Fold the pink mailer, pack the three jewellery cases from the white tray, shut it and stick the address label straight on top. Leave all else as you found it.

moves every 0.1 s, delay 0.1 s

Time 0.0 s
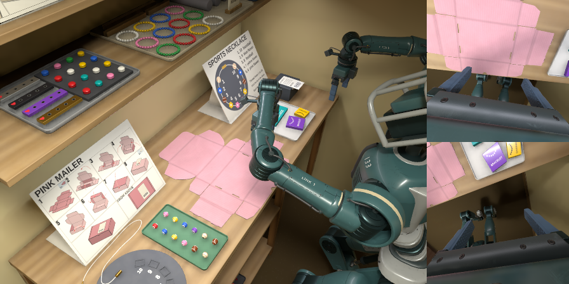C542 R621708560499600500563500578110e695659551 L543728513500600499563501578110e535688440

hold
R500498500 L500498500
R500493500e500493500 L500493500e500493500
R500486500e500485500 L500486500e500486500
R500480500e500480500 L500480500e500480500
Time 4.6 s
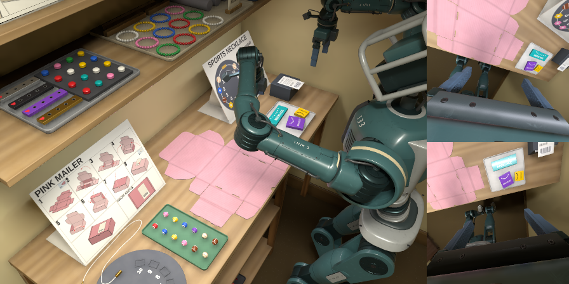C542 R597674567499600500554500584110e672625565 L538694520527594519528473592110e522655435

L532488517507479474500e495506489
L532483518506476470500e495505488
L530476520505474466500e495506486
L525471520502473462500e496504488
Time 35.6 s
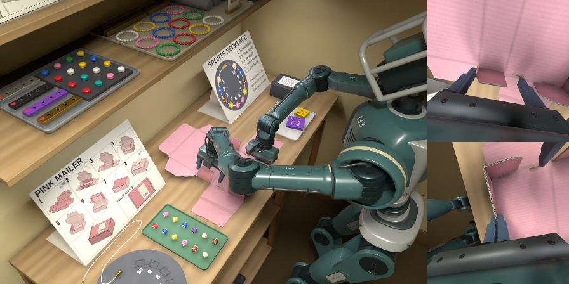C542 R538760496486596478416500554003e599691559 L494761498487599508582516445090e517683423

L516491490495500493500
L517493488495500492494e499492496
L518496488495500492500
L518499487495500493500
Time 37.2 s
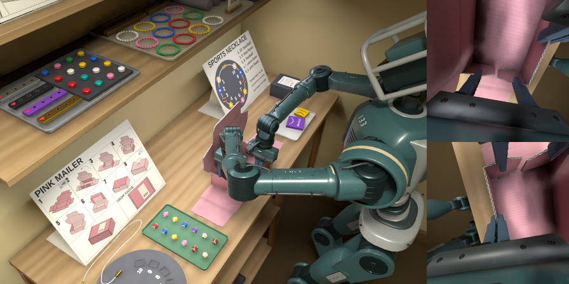C542 R538760496486596478416500554003e599691558 L512757486499600500583501445067e516680415

hold
hold
L501503499
hold
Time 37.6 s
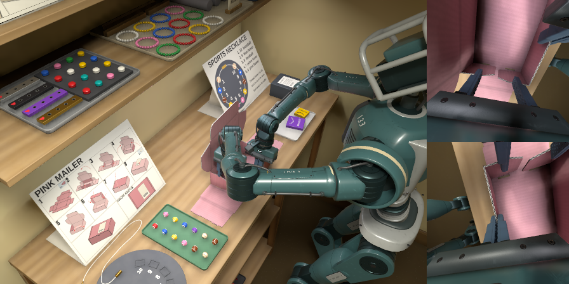C542 R537760496486596478416500553003e599691558 L512757487499600500583501445067e516680415

R500500500500500500500 L500500500500500500500
hold
L500501500
hold
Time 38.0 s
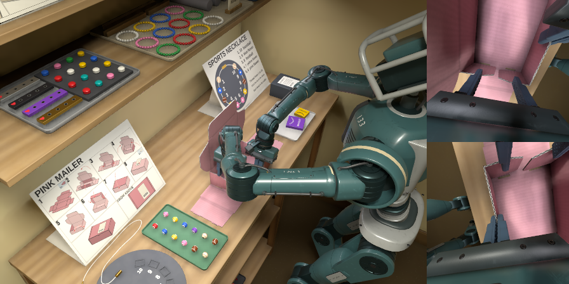C542 R537760496486596478415500553003e599691558 L511756487498600501583502445067e516680414

R500500500 L500500500500500500500
hold
hold
hold
hold
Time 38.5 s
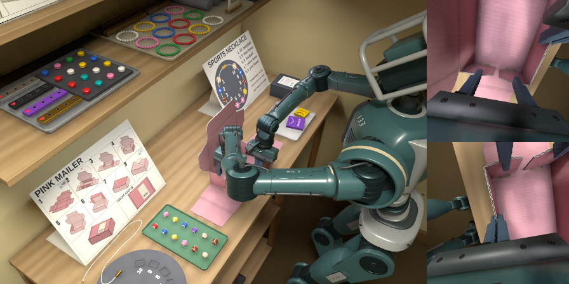C542 R537760496486596478415500553003e599691558 L511756487498600501583502445067e516680414

R500500500500500500522 L501505499500500499504
L502512497499500498500
L501516496
L500516497
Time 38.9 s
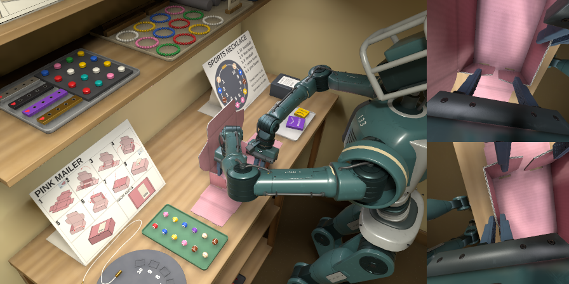C542 R538760496486596478415499553020e599690558 L512756487498600501583502445069e516680414

hold
hold
R498493501500502499500
R498477502 L500516497
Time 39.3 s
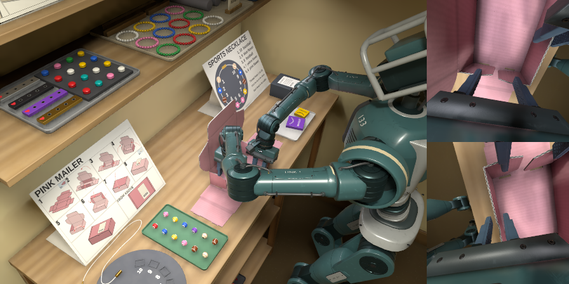C542 R538759496486596478416500554025e599690559 L512756487498600501583502445069e516680414

R505471515500509498495
R515478538501523496500
R523488555502533493496
R524495561502537493500e537488530
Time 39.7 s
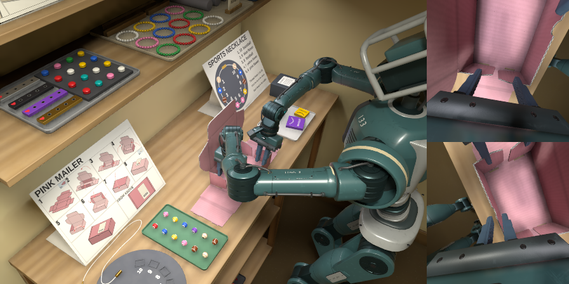C542 R544749510485598484436503577016e608684568 L512756487498600501583502445069e516680414

R522501560501536493484e536491525
R520505561501536493500e534495520
R519510562502536492500e533497517
R519514562502536492500
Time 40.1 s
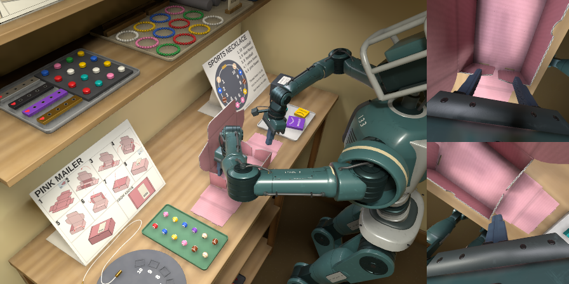C542 R553750536488599493485505599000e624681578 L512756487498600501583502445069e516680414

R517520560502536492500
R514528559502537493500
R511535551502533494500
R510543544501528494500
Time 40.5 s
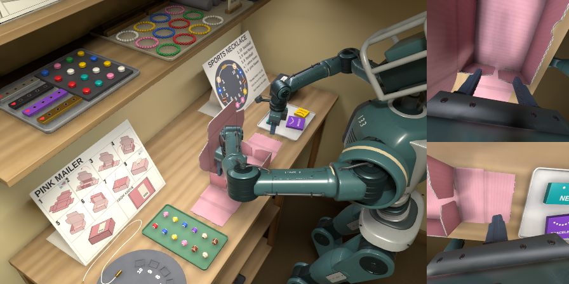C542 R560761561496600499537502593000e632685580 L512756487498600501583502445069e516680414

R506540530501519496500e499513497
R502528514501509498500
R498513503
hold
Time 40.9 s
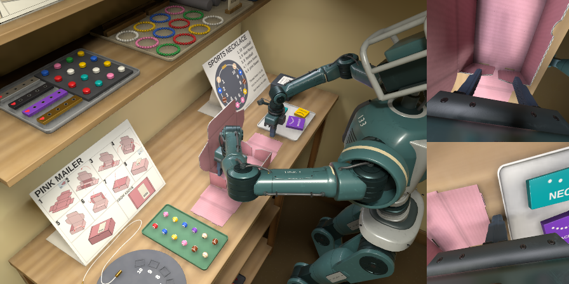C542 R562773569500600500553500585000e631690579 L512756487498600501583502445069e516680414

R498503500
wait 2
R496503497
R493503495
R490502492
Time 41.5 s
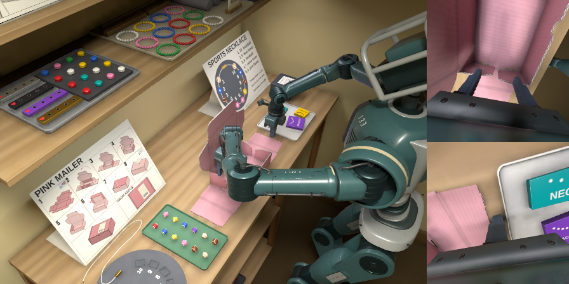C542 R562773569500600501554499584000e631690579 L512756487498600501583502445069e516680415

R489501491498499501500
R492495493492499505500
R494490495484499510500
R494487493474499516500
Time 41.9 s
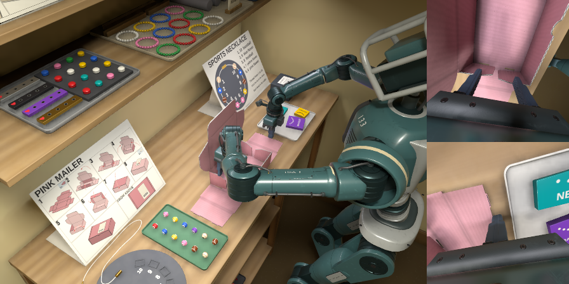C542 R560772567496600493553508584000e634690580 L512756487498600501583502445069e516680414

R493488492466499521500
R492490491463499523500
R491490490465500523500
R487490484476500517500
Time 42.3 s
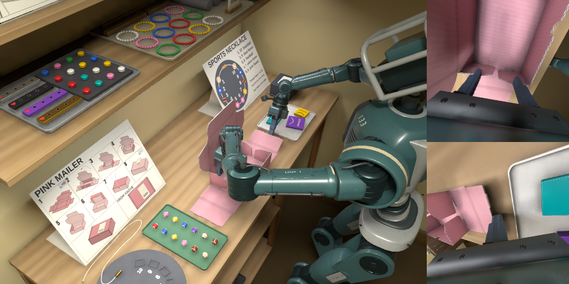C542 R560767565470581450543559569000e647699580 L512756487498600500583502445069e516680414

R482491477487500509512e497509496
R479491469495499503500
R481489471500499500524
R484486472
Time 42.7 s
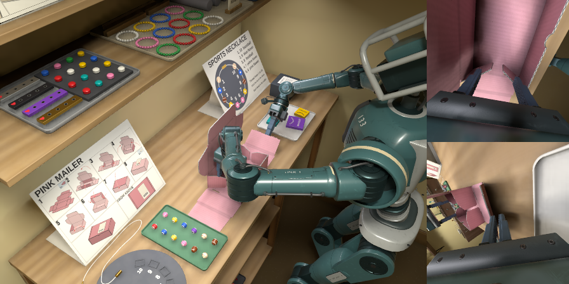C542 R554762558460567438536574557016e645700579 L511757486499600500583501444070e516681415

R485485474500499500523
R485482477498500502500
R485484478495500503524
R485489478494500503500
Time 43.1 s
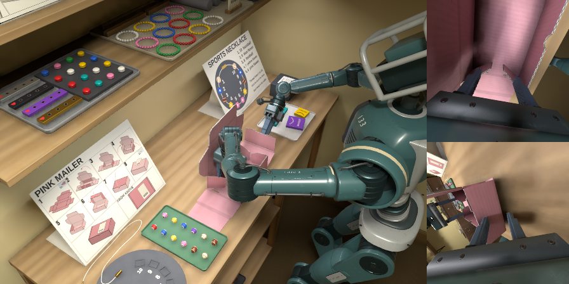C542 R548755547460566436535575556048e642700579 L512757486499600500583501444070e516681415

R484493478494500503523e490504496
R485497478494500504500e490505496
R486501481494500504500e491510494
R487505482495500503500e491512493
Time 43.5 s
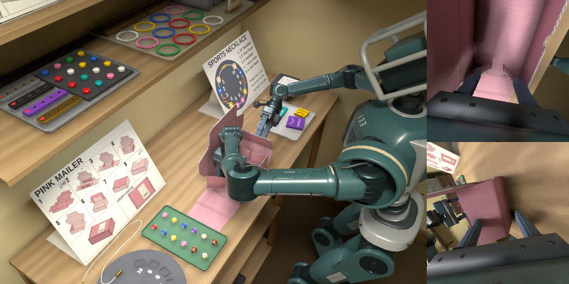C542 R542752538456558431530582549075e638703577 L512757486499600500583501444070e516681415

R489507484496500502500
R493506491
R497505497499500500500
hold
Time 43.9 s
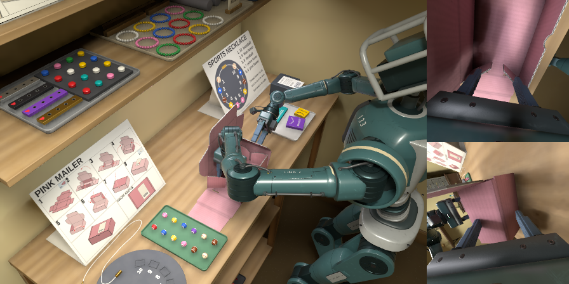C542 R538754532455553428528585545075e636706575 L512757486499600500583501444070e516681415

R499502501
R498503500502500498493 L501513498
R494506493510499493500 L498513494
R489510485519499488488 L495513490
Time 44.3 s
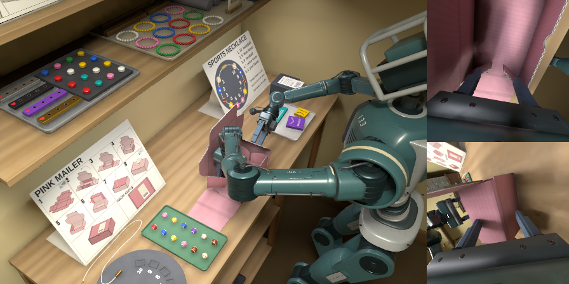C542 R538755532456555429529584546069e634704575 L512757486499600500583501444070e516681414

R488511483523499486500 L495513489
R490512488524499485491
R494512494524499485500e461469490
R497512499524500485490e462471486
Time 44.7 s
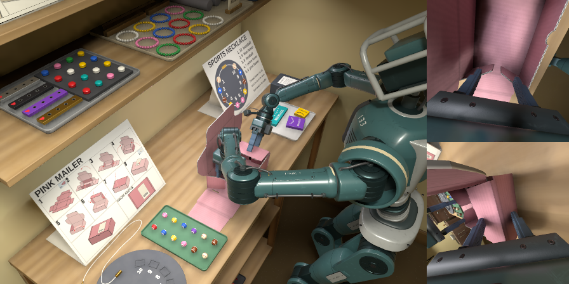C542 R534758526471582451542557571052e617692572 L511757485499600501583501444069e516680412

R498512503523500485500e465477482
R497512504523500486490
R496512506524500486500
R495510507523500489490
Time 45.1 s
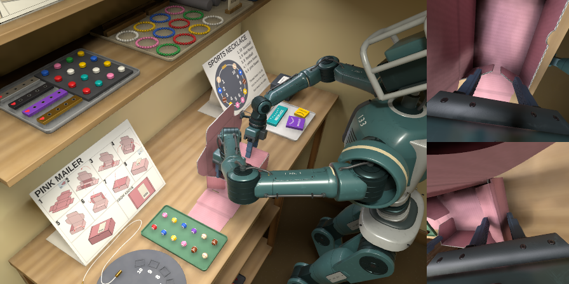C542 R533763527490598483550520584035e602684563 L511757485499600501583501445069e516680412

R494504512521501504484
R492499515520501520490
R494495516519501529490e512482514
R496493514517501528490e510488511
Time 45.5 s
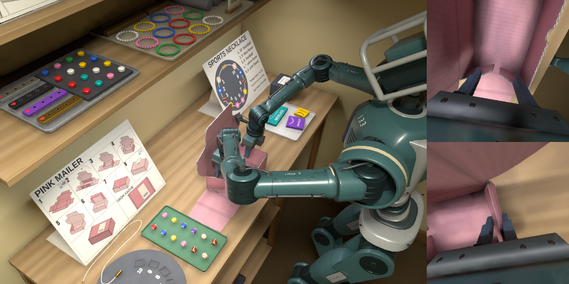C542 R531763530477596514551500586018e600678562 L510757485499600501583501445069e516680412

R498495510511501518500e507495507
R499500507e503500503 L500513494
R500511507e499505499 L501500494
R500522507502502500495 L500486492498497499488
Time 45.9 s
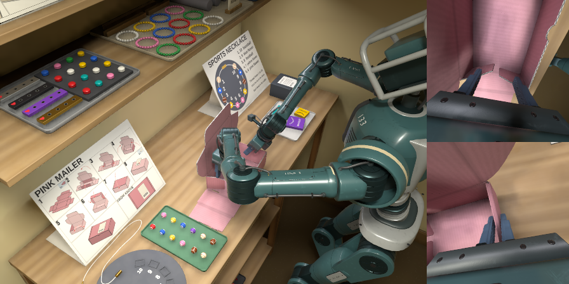C542 R530762531457587524550501587013e601677563 L510757485499600501583501445069e516680412

R502525504 L494482481500482500500
R504528503 L488488467500466500478e501489467
R504527502 L484497460500458500500
R504524501 L482500460500456500480
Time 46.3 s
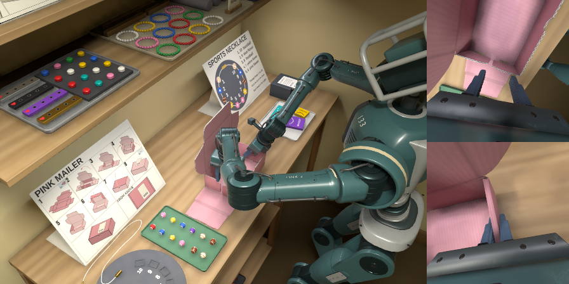C542 R530769533455586526551500586010e601682562 L507751474500600500597500476044e516677400

R504521501498501498497 L479504463500457500500
R504520501499500498506 L475509466500457499480
L473512469500457499500
R503519501499501499500 L474516473500457500481e505503485
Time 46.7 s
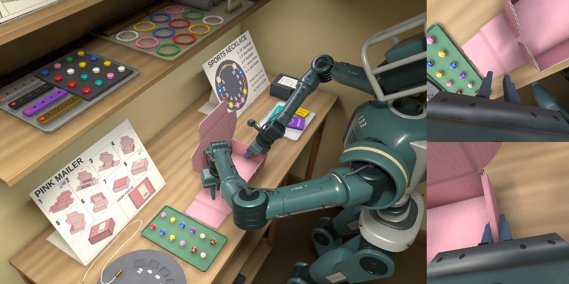C542 R530769533456586526551500586009e601682562 L498753458500600500592500539015e519678387

L479524486500457500500e501507499
R503519501 L485530498499460500500e498512510
L492522503499475500500e498509509
L497508502500491500500
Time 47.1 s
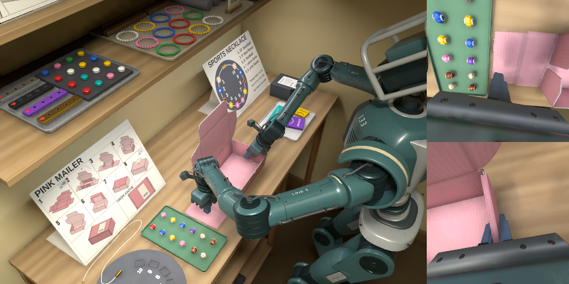C542 R530770533456586526551500586009e601682562 L491763452500600499554501584000e519682389

hold
hold
hold
hold
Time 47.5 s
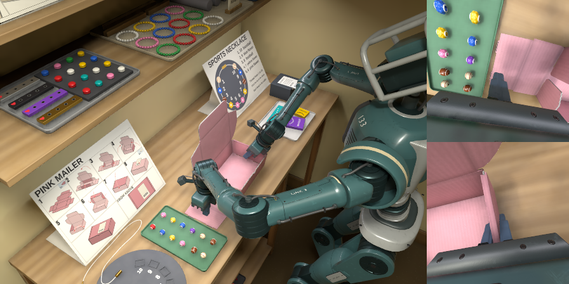C542 R530770533456586526551500586009e601682562 L491763452500600500551500586000e519682388

L498502502
L497502502
hold
hold
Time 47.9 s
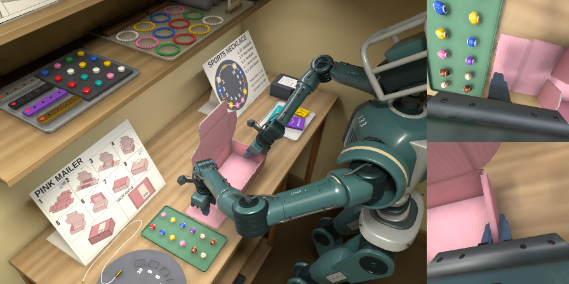C542 R530770533456586526551500586009e601682562 L490763453500600500551500586000e519682389

hold
R503522501
R503524501
R503524501
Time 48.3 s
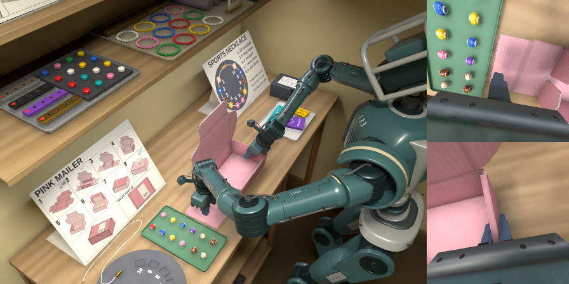C542 R530770533457586526551500586010e601682562 L491763453500600500551500586000e519682389

hold
L498502502
hold
hold
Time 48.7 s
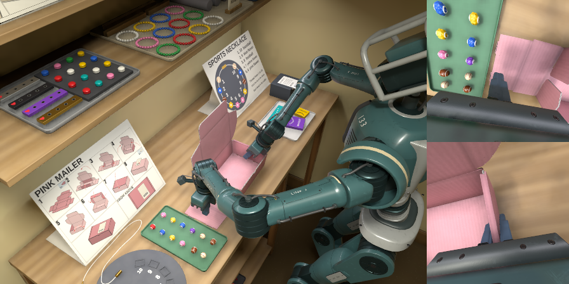C542 R530770533457587525551500586009e601683562 L491763453500600500551500586000e519682389

hold
hold
hold
hold
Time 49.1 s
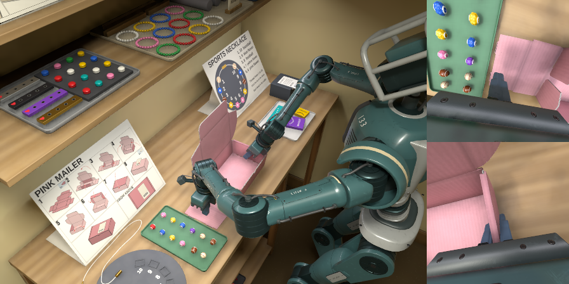C542 R530770533457587525551500586009e601683562 L491763453500600500551500586000e519682389

hold
hold
hold
hold
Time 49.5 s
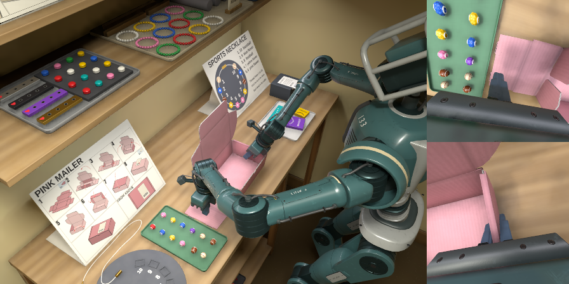C542 R530770533457587525551500586009e601683562 L491763453500600500551500586000e519682389

hold
hold
hold
hold
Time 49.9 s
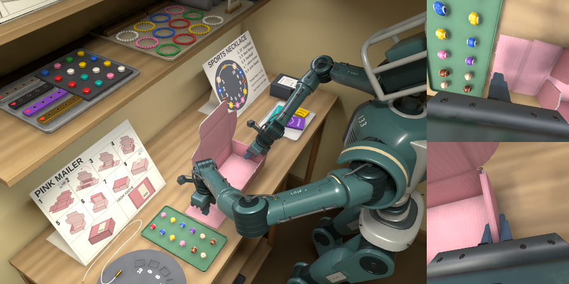C542 R530770533457587525551500586010e601683562 L491763453500600500551500586000e519682389

hold
hold
hold
hold
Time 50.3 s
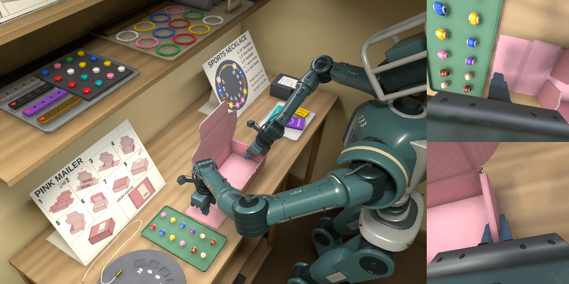C542 R530770533457587525551500586010e601683562 L491763453500600500551500586000e519682389

hold
hold
hold
hold
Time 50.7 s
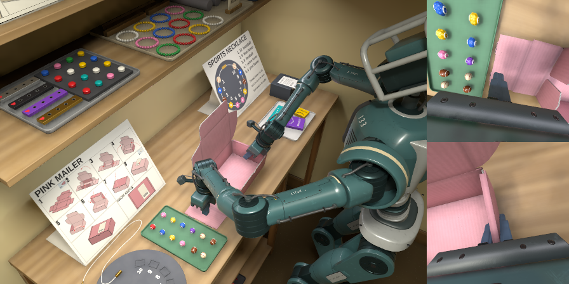C542 R530770533458587525551500586010e601683562 L491763453500600500551500586000e519682389

hold
hold
L501491506500517500516
L504481512500535500531
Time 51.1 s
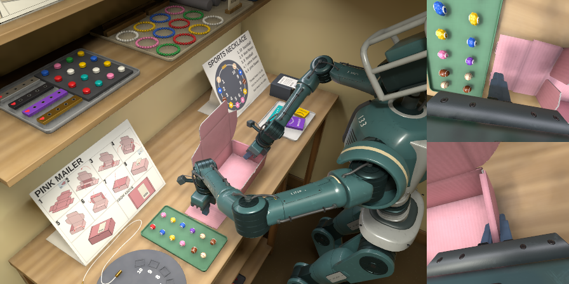C542 R530770533458587525551500586010e601683562 L491763453500600500553500585000e519681389

L505477515499543500500
L506480516499542500540e497490508
L507484520500542499500e496489512
L508489523500543499538
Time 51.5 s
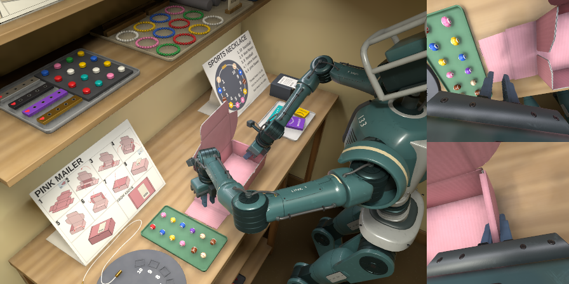C542 R530770533458587525551500586010e601683562 L494753459499600500593501538029e518677392

L509494525499542500500
L510495528499542500535
L513496533500541500500
L516499537500538500500
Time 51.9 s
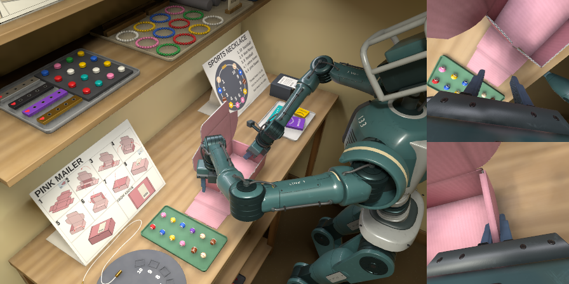C542 R530770533458587525551500586010e601683562 L499750470499600500597501476065e516677401

L515511534500524500500e498504529
L512522527500509500500e499506528
L506521515e500507517
L501515506e501509505
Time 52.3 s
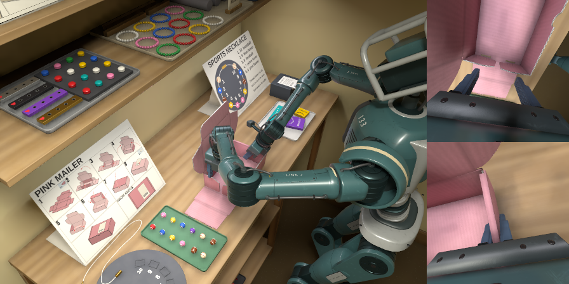C542 R530770533458587525551500586010e601683562 L505754483499600500586501449078e516679412

L498511502e501507500
L498511500500500499492e500504503
L499514500
L499515500
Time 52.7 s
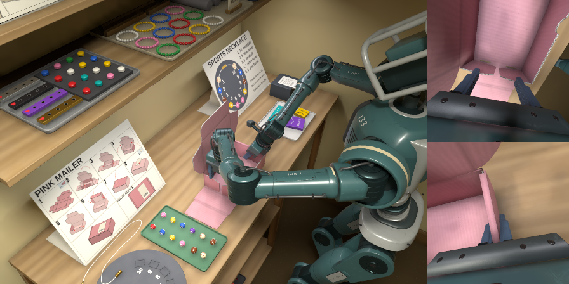C542 R530770533458587525551500586010e601683562 L505757483499600501586501449070e516680412

hold
L499514499
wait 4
R502524502
R502526502
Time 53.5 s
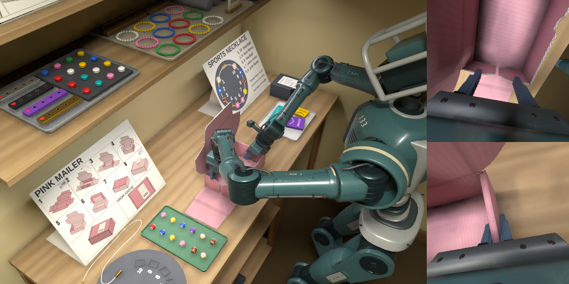C542 R530770533458587525551500586010e601683562 L505757483499600501586501449069e516681412

R502528502
R502529502
R502529502
hold
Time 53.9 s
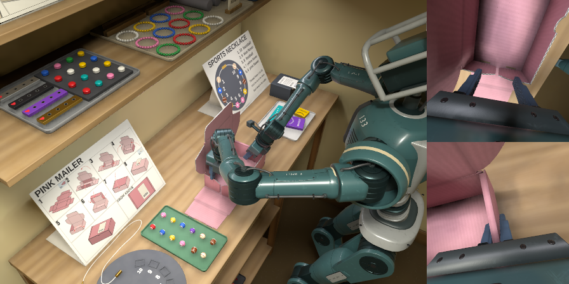C542 R530771533458587525551500586010e601683562 L505757483499600501586501449069e516681412

R502529502
hold
hold
hold
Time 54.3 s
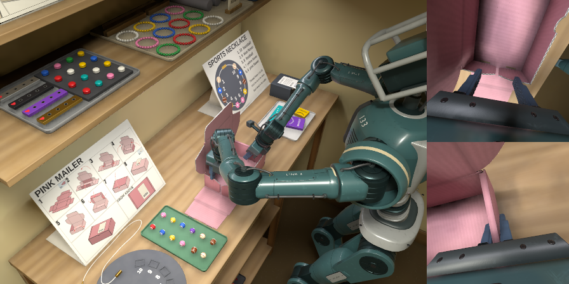C542 R530771533458587525551500586010e601683562 L505757483499600501586501449069e516681412

R502523502 L500499500
R502517502 L499485497499497500489
R502512502e501505500 L496482487500484500500
R502507503e500501500 L494490474500471500480
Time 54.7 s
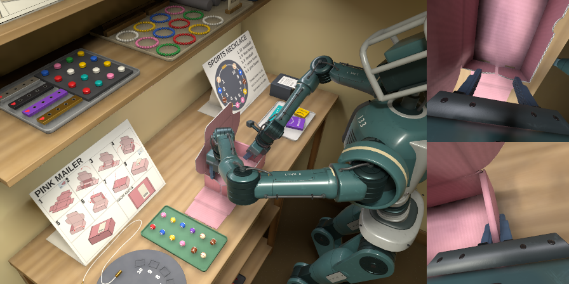C542 R530771533458588525551500586010e601683562 L505753482499600500588501453061e515678409

R504505507 L491498469500465500500
R507505511 L489501470500464500485
R509506514 L486505473500463500500e503498479
R509506515 L483509475500463499485
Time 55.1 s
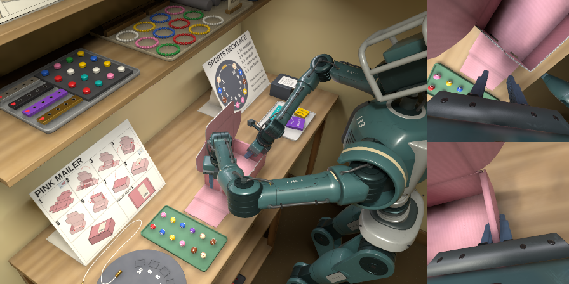C542 R532770535458587525552500585010e603681564 L501752469499600500600501503034e517678397

R508507514 L481513477500464499500
R508507513 L481517479500464500475
R506506509 L481521483500464500500
L483526486500464500500
